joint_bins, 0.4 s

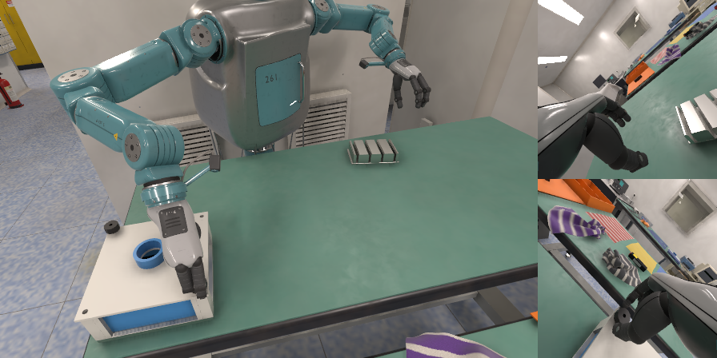R joints 38 82 -33 93 59 -56 43, 505 -565 106, 0 0 -100, 89 -46 0, 18, tips 14 24 124, 17 69 125, 7 45 69. L joints 53 79 -61 139 26 -46 59, 461 239 132, 32 -11 -94, -88 33 -34, 61, tips 15 -9 125, 21 -85 125, 4 -85 125. Torso joints 263. Base. Camera 819 -666 503, -62 53 -57, 69 72 -8

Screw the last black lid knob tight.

128 128 128 128 128 128 128 4 123 137 128 134 119 128 128 128 128 128 128 128 128 128 128 128 162 128 128 128 128 128 128 128 128 128 128 128 128 128
